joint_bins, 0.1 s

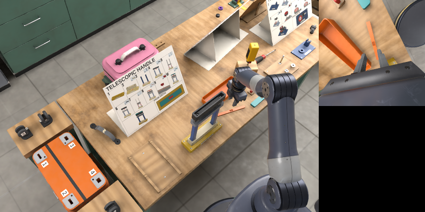R joints 32 57 71 0 50 77, 523 -289 915, 3 -3 -100, -95 32 -4, 34. Torso joints 587. Base. Camera 94 544 2189, 42 -35 -84, -64 -77 0

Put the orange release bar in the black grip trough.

128 129 127 128 129 129 78 128 128 128 128
